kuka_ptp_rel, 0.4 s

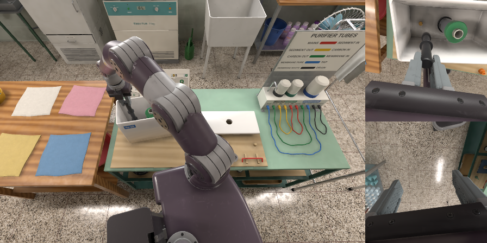R joints 27 -2 16 127 0 39 -27, 292 -306 487, 0 0 -100, 0 100 0, 94. L joints 120 51 11 72 1 48 138, -188 619 354, 2 -1 -100, 98 -18 2, 21. Torso joints 930. Base. Head 76 60. Camera -45 67 1030, 12 49 -86, 97 -24 0

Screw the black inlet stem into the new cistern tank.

R: PTP_REL {A1 0.06, A2 0.04, A3 0.01, A4 -0.03, A5 0.02, A6 -0.01, A7 -0.07}
L: PTP_REL {A1 1.67, A2 12.93, A3 0.59, A4 -9.18, A5 0.68, A6 -4.48, A7 1.85}
L: GRIP(0.0)
